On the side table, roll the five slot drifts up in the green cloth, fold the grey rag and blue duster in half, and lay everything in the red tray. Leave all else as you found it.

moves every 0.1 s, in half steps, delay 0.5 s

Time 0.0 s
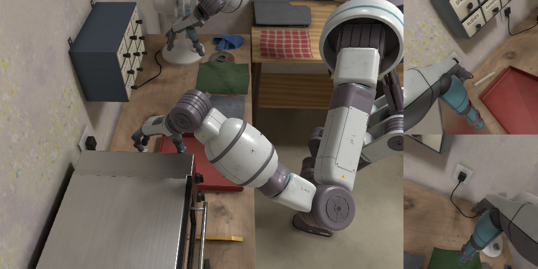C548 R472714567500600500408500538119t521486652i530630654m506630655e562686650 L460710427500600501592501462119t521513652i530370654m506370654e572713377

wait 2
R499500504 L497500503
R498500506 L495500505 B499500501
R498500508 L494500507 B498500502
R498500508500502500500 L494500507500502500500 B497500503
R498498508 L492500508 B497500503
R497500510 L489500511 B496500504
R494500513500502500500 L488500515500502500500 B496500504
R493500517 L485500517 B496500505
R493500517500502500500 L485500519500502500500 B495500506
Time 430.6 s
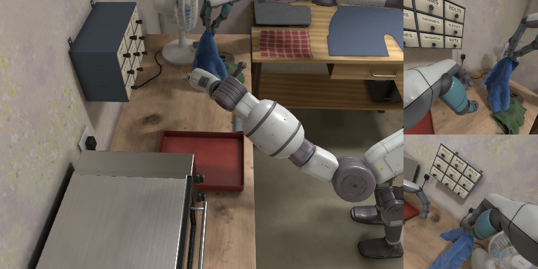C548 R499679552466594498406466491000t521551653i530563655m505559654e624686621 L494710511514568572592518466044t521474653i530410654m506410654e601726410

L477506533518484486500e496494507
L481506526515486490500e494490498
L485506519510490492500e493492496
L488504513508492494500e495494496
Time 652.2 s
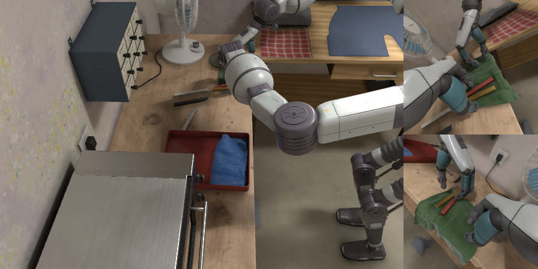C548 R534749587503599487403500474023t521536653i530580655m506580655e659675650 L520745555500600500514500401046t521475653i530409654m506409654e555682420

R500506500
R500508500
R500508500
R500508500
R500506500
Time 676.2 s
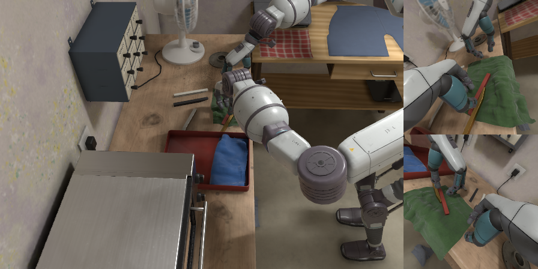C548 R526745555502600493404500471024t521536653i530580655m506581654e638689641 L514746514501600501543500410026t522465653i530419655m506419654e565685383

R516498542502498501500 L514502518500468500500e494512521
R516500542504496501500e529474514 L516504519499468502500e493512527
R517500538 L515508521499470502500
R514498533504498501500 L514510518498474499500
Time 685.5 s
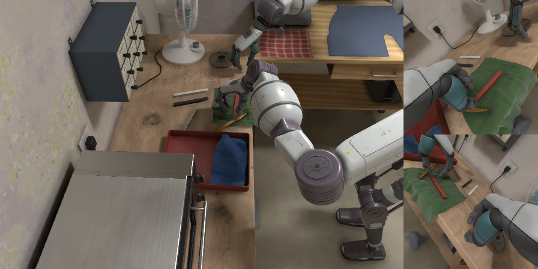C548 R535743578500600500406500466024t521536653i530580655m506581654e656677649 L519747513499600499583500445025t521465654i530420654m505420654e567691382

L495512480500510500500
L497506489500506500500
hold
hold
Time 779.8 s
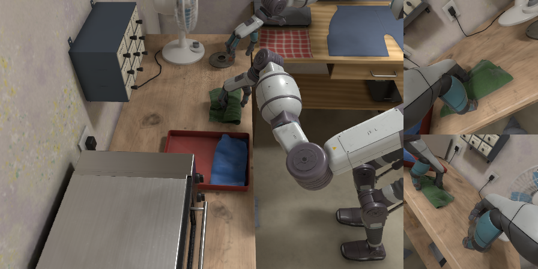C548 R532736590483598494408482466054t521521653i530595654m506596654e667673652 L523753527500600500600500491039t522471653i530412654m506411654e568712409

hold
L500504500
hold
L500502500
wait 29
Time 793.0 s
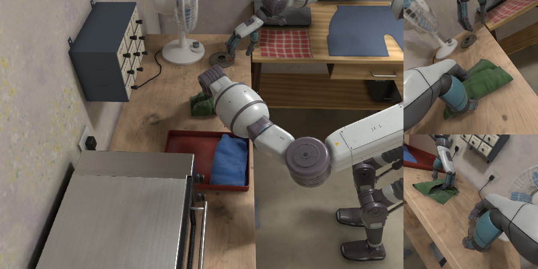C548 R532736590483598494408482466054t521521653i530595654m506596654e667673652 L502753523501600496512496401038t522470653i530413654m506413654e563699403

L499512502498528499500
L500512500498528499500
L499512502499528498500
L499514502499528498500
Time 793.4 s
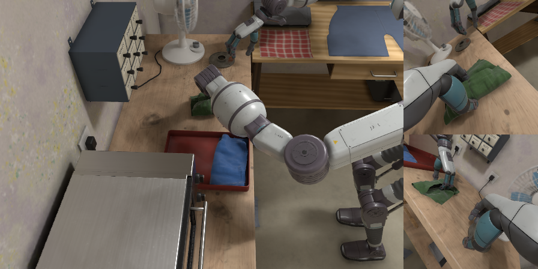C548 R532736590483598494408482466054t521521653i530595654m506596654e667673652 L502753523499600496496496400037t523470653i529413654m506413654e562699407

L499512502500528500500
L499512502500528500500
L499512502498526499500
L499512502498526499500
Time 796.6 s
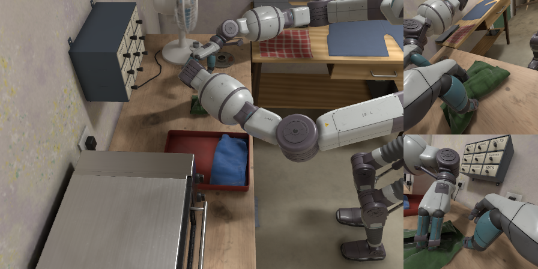C548 R481738543477580444423450460054t521521653i530595654m506596654e620713619 L502753524498600496447496416037t523470653i529413654m506413654e559696423

R483514485498498499500
R491508494
R496506499500500500500
hold
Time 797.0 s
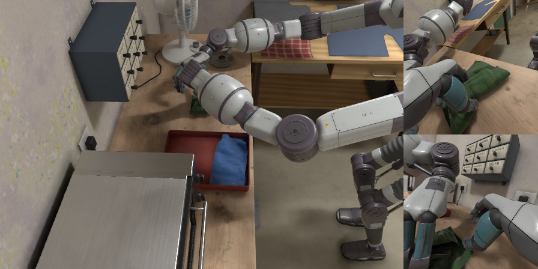C548 R473742535479575437426446460054t521521653i530595654m506596654e611720607 L502753524498600496447496416037t523470653i529413654m506413654e559696423

hold
hold
hold
hold
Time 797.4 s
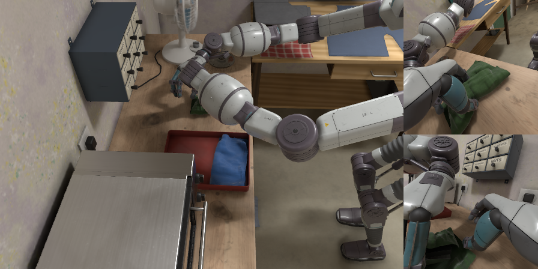C548 R471743533480575437427446459054t521521653i530595654m506596654e609720604 L502753524498600496447496416037t523470653i529413654m506413654e559696423

R498502501
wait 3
R500508500
R501516502
R501522502
R499522502
R500522500
R501520502
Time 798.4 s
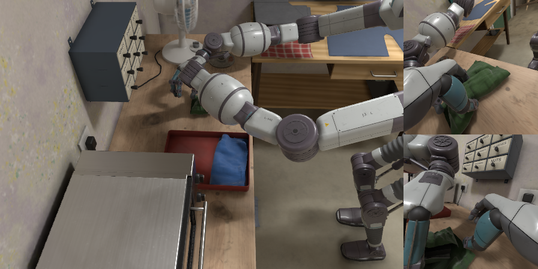C548 R471743533480575437427446459054t521521653i530595654m506596654e609720604 L502753524498600496447496416037t523470653i529413654m506413654e559696423

hold
R500512500t498495501
Rt497493501 L498512499500502500500
Rt497492501
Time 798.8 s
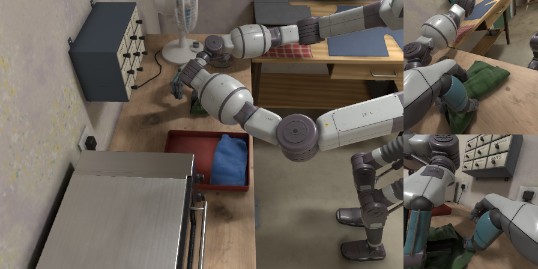C548 R471747533480575437427446460053t522522653i530595654m506596654e610722603 L502753524498600496447496416037t523470653i529413654m506413654e559696423

Rt497491501
R499512498t496490501
Rt496489501
R499512502502502501500t496489501
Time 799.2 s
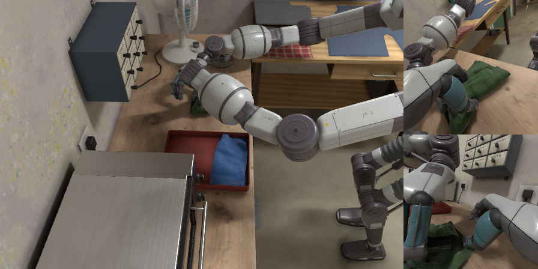C548 R472748534480575437426446459049t523526652i530595654m506596654e610722603 L502753524498600496447496416037t523470653i529413654m506413654e559696423

R502512507t496488501
R505512512502502499500t495487500
R505512518502502499500t495486500
R506512522504504499500t494485500
R510512523506504500500
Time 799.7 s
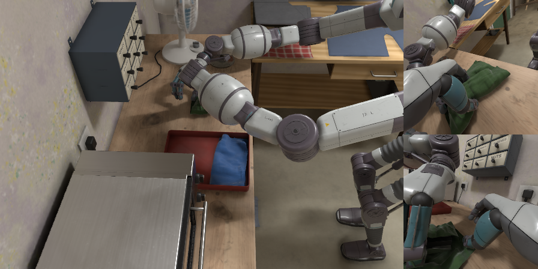C548 R472748534479575437426446460050t523525653i530595654m506596654e610722604 L502753524498600497446496416037t523470653i529413654m506413654e559696423

R512512524507504498500t494485500
R514512526507506498500
R515512527507506498500t494485500
R520512524507504498500t494486500
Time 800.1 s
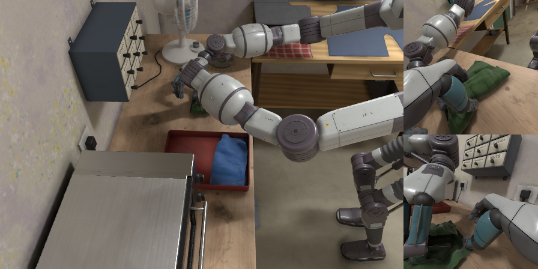C548 R473747537478576439425447460051t523524653i530595654m506596654e612721606 L502753524498600497446496416037t523470653i529413654m506413654e559696423

R521510522505504497500t494486500
R519510522504504499500t495486500
R519510520506504500500
R518510517507504498500t497487500
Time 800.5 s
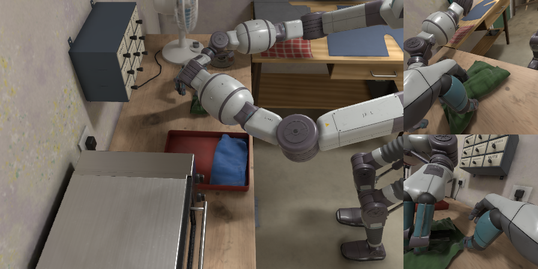C548 R475747541477579443423449461053t522522653i530595654m506596654e615719610 L502753524498600497446496416037t523470653i529413654m506413654e559696423

R517510515505504497500t497487501
R517510513502504499500t498488501
R516510509502502499500t499490500
R511512507502502499500t499490500
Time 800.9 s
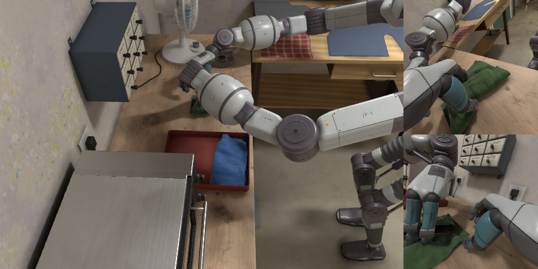C548 R480747546476582447421452462055t520520653i530595654m506596654e621716617 L502753524498600497446496416037t523470653i529413654m506413654e559696423

R505512504t500491500
hold
Rt500492500
Rt500493500
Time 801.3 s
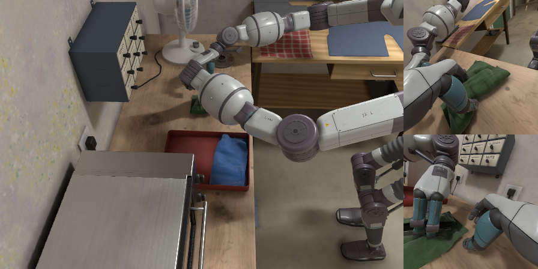C548 R484747548476583450419454463057t519518654i530595654m506596654e624713622 L502753524498600497446496416037t523470653i529413654m506413654e559696423

R500508500t501501500i500497500m500497500
R500504500t501506500i500493500m500493500
R498496499t501510500i500491500m500490500
R497488497t501512499i500496500m500495500
R497484497503498497500t501505499i500496500m500495500
R497492495509496490500t500504500i500496500m500497500
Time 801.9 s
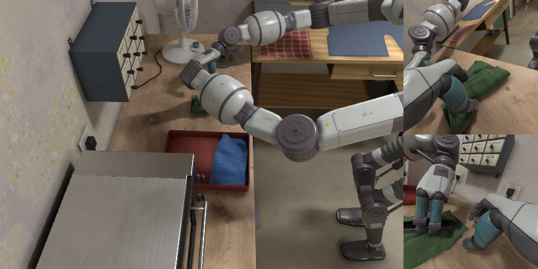C548 R484747549476584451419455463055t520519654i530595654m506595654e625713622 L502753524498600497446496416037t523470653i529413654m506413654e559696423

R496496493512494485500t500502500m500497500
R497500489513492483500t500503500
R497502489513492483500t500504499i500497499m500498499
R499502487513492483500t500501500i500499500m500499500
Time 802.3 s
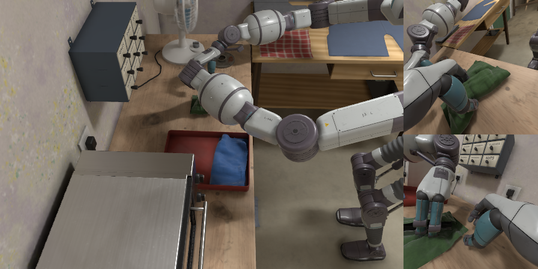C548 R484745549477584452419456462036t521530653i530587654m506586654e624712623 L502753524498600497446496416037t523470653i530413654m506413654e559696423

R499502487513492483500t500502500i500499500
R497502487513492483500t501509498i500495499m500498499
R497502487513492483500t500501500i501500500m500500501
R497504487513492483500t500497501i500502501m500501501
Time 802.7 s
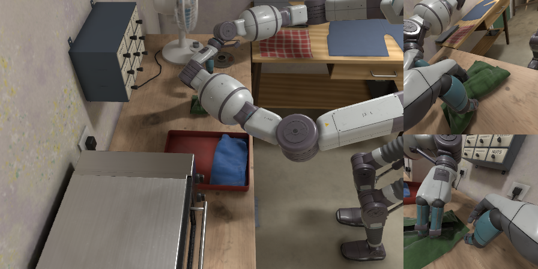C548 R485745547489590458417469454030t521532653i530583654m506583654e617706622 L502753524498600497446496416037t523470653i530413654m506413654e559696423

R499504487513492483500
R498504485513492483500e461474477
R497504487513492483500t500499500
R497504487513494483500
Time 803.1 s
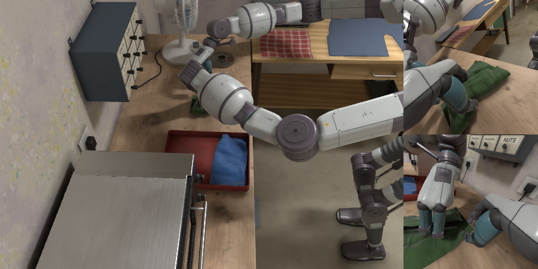C548 R485745544503594467417483447022t522538652i530579654m506582654e610702618 L502753524498600497446496416037t523470653i530413654m506413654e559696423

R499504487513494483500
R497504489513492483500
R498512491510492486500
R498516491506496493500
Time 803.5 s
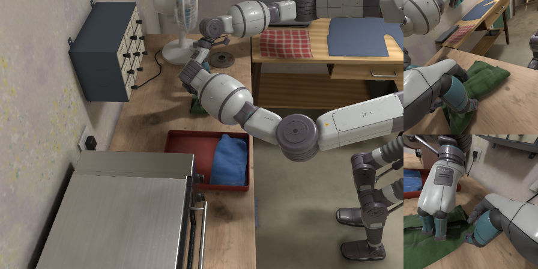C548 R486746542516596476419499441030t521533653i530583655m506583655e602697613 L502753524498600497446496416037t523470653i530413654m506413654e559696423

R501520496
R500516500
R498512499
R498508499
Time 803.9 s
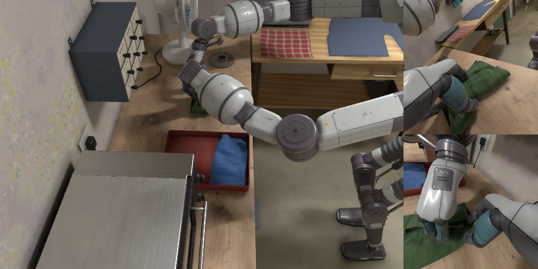C548 R486747539528595485423513438030t521533653i530583655m506583655e594694607 L502753524498600497446496416037t523470653i530413654m506413654e559696423

hold
hold
hold
R498506499m500501500
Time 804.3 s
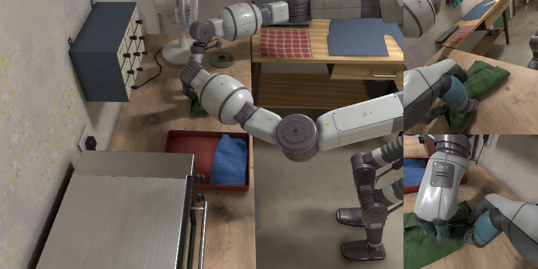C548 R487750539529595486423514438030t521533653i530583655m506583655e594695606 L502753524498600497446496416037t523470653i530413654m506413654e559696423

R498508499
R498510501m500501500
R499510502
R498502501 L498502501500500500500
Rm500502501
hold
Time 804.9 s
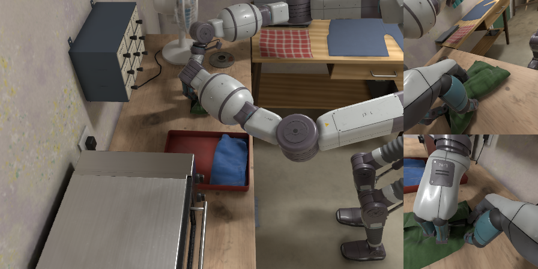C548 R487750539529595486423514438029t521533653i530583655m506582654e594695606 L502753524498600497446496416037t523470653i530413654m506413654e559696423

Rm500502501
hold
Rm499503501
hold
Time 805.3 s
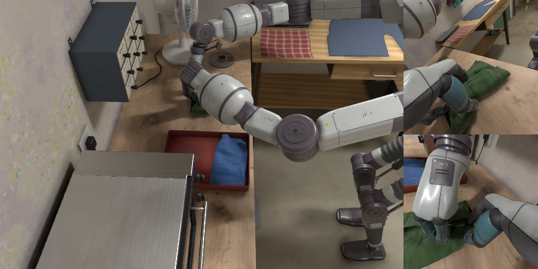C548 R486750539529595486423514438029t521533653i530583655m506582654e594695606 L502753524498600497446496416037t523470653i530412654m506413654e559696423

R500504500 L500504500
R500506500 L500508500
R500510500
hold
R501510502500502500500m500503502
R503510505500504500500
R504510509501506498500
R507510512501508498500m500503502
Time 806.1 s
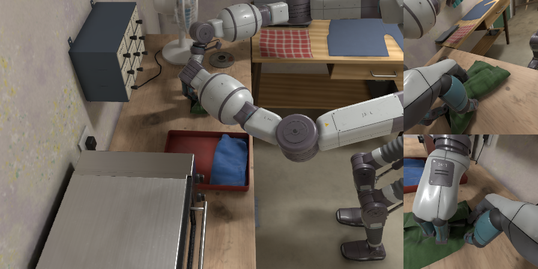C548 R486750539529595486423514438030t521533653i530583655m505583654e594695606 L502753524498600497446496416037t523470653i530413654m506413654e559696423

R508512515501510498500
R510512517501510498500
R512512516499512498500
R512512516499512498500
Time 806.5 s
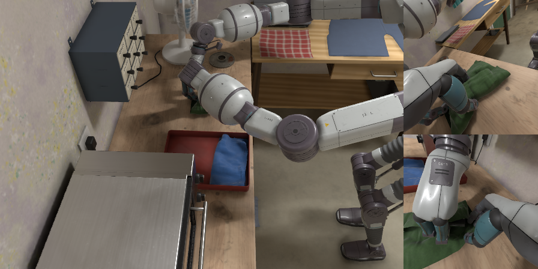C548 R486750539527595485422513439030t521533653i530583655m506583654e595695607 L502753524498600497446496416037t523470653i530413654m506413654e559696423

R512512518501512496500m499500502
R512512516501512496500
R514512516501514496500
R516514517501514498500
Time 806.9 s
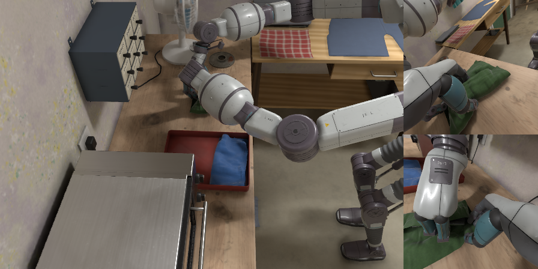C548 R488750541526595483418513444031t521533653i530583655m506585655e599696611 L502753524498600497446496416037t523470653i530413654m506413654e559696423

R517514515501512498500m499500501
R515514514501512496500
R515514514501512496500
R513514512501510496500m500500501
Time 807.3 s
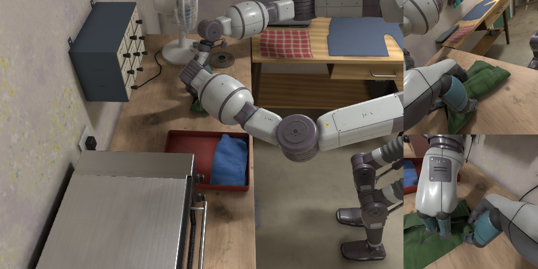C548 R490750543525595480413512451030t521533653i530583655m506585655e603696615 L502753524498600497446496416037t523470653i530413654m506413654e559696423

R512514509501508496500m500500501
R509514506501506496500m500501500
R507512506m500501500
hold
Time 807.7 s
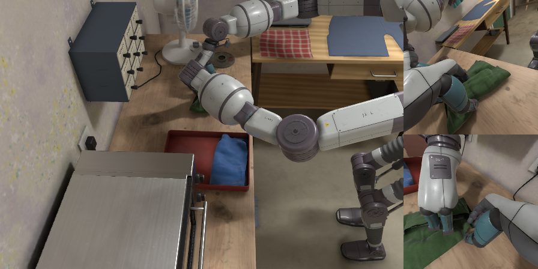C548 R493750546523595478409512460030t521533653i530583655m505584655e607696619 L502753524498600497446496416037t523470653i530413654m506413654e559696423

R501512502499502498500
Rm499500501
hold
Rt500501500i500498500
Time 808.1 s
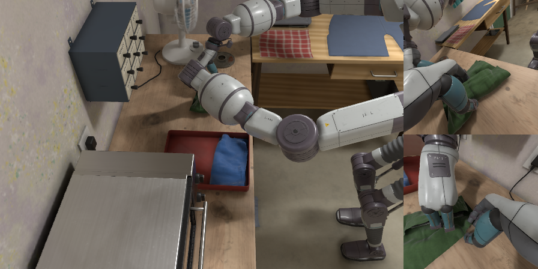C548 R495750547522595478408513464030t521533653i530583655m506584655e609696620 L502753524498600497446496416037t523470653i530413654m506413654e559696423

R501508502t500504500i500496500m500497501 L498506499
R501504502t500504499i500496499m500499500 L498504499
R501498502t501511498i500492498m500497499 L498504499500498500500
R499490502501500498500t501517495i500488496m500495498e495486503 L500504500500496500500
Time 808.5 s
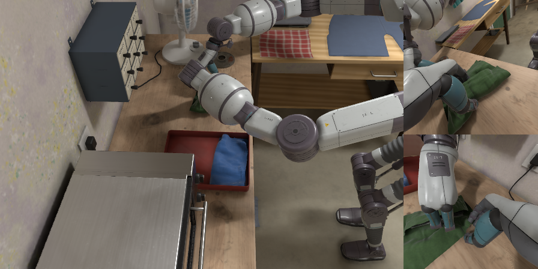C548 R495750547521595477407512465030t521533653i530583655m506583654e609696621 L502753524498600497446496416037t523470653i530413654m506413654e559696423

R496488499502494501500t501518495i500488497m500494498 L501502498500492500500
R495492495506488502500t501511497i500493498 L501504498500490500500
R496498493507484504500t499486504i500510503m500502502 L501504498500490500500
R494500492507484504500 L500504500500490500500
R496502493507484504500m500503502 L498504499500490500500
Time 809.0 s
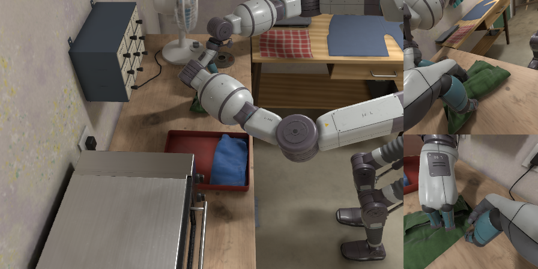C548 R495750547522595477407513465017t522541652i530576653m506580654e609695621 L502753524498600496447496415037t523470653i530413654m506413654e559696423

R496502493507484504500 L500504500500488500500
R493502494507484504500 L501504498500488500500
R494504492507484504500 L501504498500490500500
R494504492507484504500 L501504498500490500500
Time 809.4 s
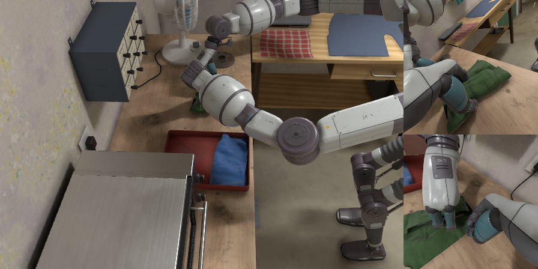C548 R494748547522596483410513457009t522545651i530573653m506577653e606694619 L502753524498600496453496412037t522470653i530413654m506413654e560697420

R496504493507482504500 L501504498500488500500
R495502495507482506500 L501504498502488501500
R496500493507484506500 L501504498502490501500
R496502493507484504500 L501504498501490498500
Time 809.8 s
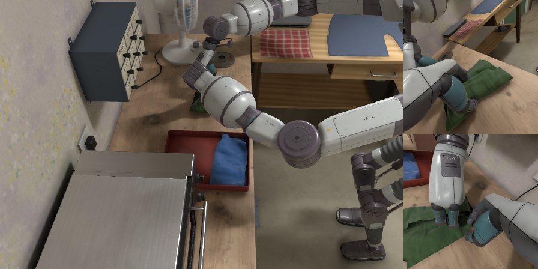C548 R493749545520597490416513448021t522537653i530579654m506579655e604693617 L502753524498600496460495408037t522470653i530413654m506413654e560698418

R494502492509484505500 L500504500500488500500
R493504494509484505500 L500504500500488500500
R496502493507484504500 L501504498500490500500
R497502495505486504500 L501504498500490500500e501498488
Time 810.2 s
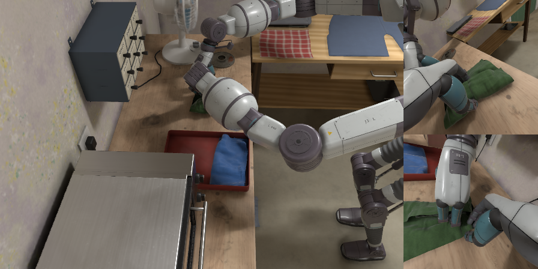C548 R492749544517598498422512438021t522537653i530579654m506579655e601693615 L502753524499600496467496406037t521470653i530413654m506413654e561699415

R497502495505488504500 L501506498500492500500
R497502497503490503500 L501506498500494500500
R497502497504492501500 L500506500500496500500
R497502497502496501500
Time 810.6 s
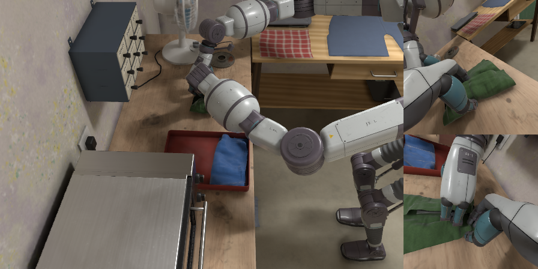C548 R491750543514599506430514430021t522537653i530579654m506579655e599693613 L502753523499600496475496403037t521470653i530413654m506413654e562700413

R499500498 L498506499500498500500
hold
hold
hold
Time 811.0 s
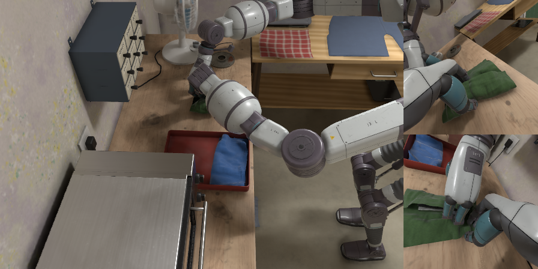C548 R490750542511599510435515425021t522537653i530579654m506579655e598692611 L502753523499600496479496402037t521470653i530413654m506413654e562699411

hold
hold
R498502501499502498500
R498502501495506495500
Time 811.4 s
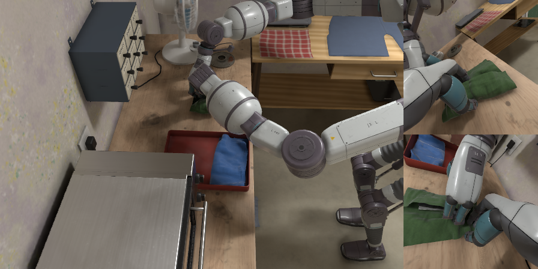C548 R490750542511599511436515424021t522537653i530579654m506579655e598692611 L502753523499600496480496402037t521470653i530413654m506413654e562699411

R496502499494508492500
R496502501494508492500
R496500501494508492500
R498500501492510490500
R496502501492510490500
R496502501492510490500
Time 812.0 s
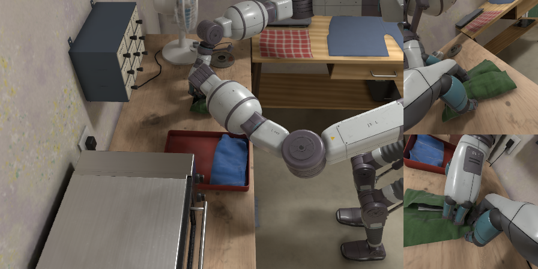C548 R490750542513599508435515426021t522537653i530579654m506579655e597693611 L502753523499600496481496402037t521470653i530413654m506413654e562699411

R496504501494508490500e493496494
R498506501496506493500
R498506499497504495500
R498506499
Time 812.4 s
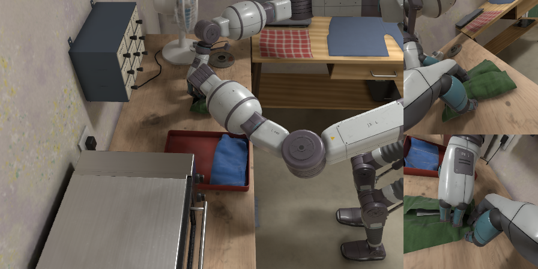C548 R490750542520598502431516430021t522537653i530579654m506579655e596693609 L502753523499600496481496402037t521470653i530413654m506413654e562699411

R498506499
Rm500501500
hold
R499504502m500502501
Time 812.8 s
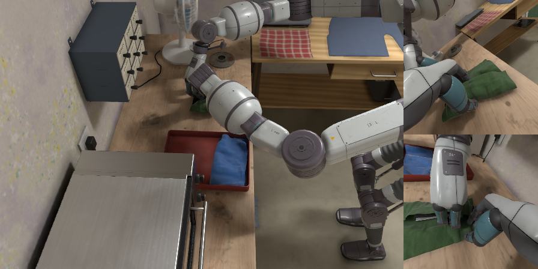C548 R489750542526596497428517433021t522537653i530579654m506579655e595693608 L502753523499600496481496402037t521470653i530413654m506413654e562699411

Rm500503501
R499504502
R501508502 L500508500
R501512502m500503502 L500510500
R501514502500502500500 L498512499
Rm500504502 L498514499
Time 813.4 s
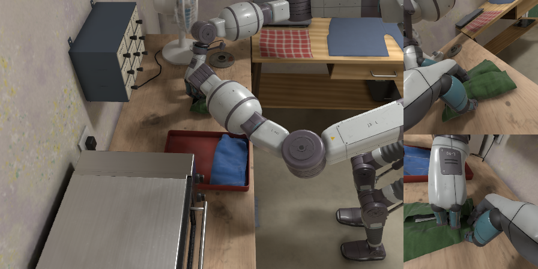C548 R489751541527596497428517433021t522536653i530579654m506578654e595693608 L502753523499600496481496402037t521470653i530413654m506413654e562699411

R503514503m500505503
R503516503
R505516504499504498500 L500514500498504499500
R509518506499508496500 L500514500498510499500
R514516510499510496500m500505503 L500514500498514499500
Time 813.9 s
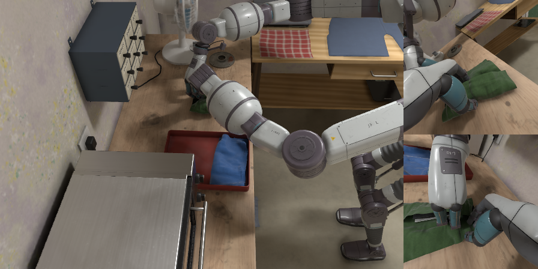C548 R489751541525597496427517433021t522536653i530579654m506578653e595694608 L502753523499600497481496402037t521470653i530413654m506413654e562700411

R516516511501512496500 L502514501500516500500
R517516513501514498500 L502514501500518500500
R519516513501516496500m499504503 L502514501498520499500
R520516512499518496500 L502514501498520499500
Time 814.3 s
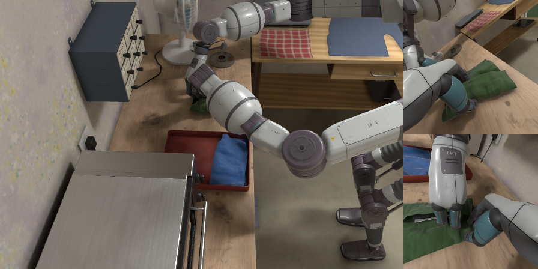C548 R490751542525597495425516435021t522536653i530579654m506579653e597694609 L502753523499600496478496403037t522470653i529413654m506413654e562700412

R520516512499518496500m499504503 L502514501498520499500
R522516512501518496500 L502514501498522499500
R522516512501518496500m500503503 L502514501498522499500
R522516510499518496500 L502514501498522499500
